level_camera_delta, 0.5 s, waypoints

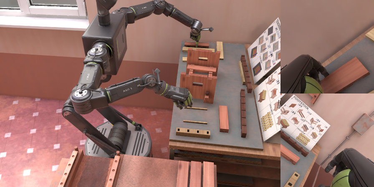R 171 931 987, 34 94 -4, 93 -34 -11, 17, tips 15 25 125, 15 69 126, 7 44 75, -10 40 66, -22 39 59. L 375 1150 1895, 0 100 0, -17 0 -99, 25, tips 15 -18 124, 15 -72 126, 6 -44 68, -10 -40 61, -21 -40 55. Base. Camera 1972, -3 65 76, 100 4 0

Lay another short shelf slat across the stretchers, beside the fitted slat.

R500500500500500500499t500500500i499500500m500500500r500500500l500500500 L488391381501503500485t501486498i501513498m500499495r499498496l499499496 B500500500
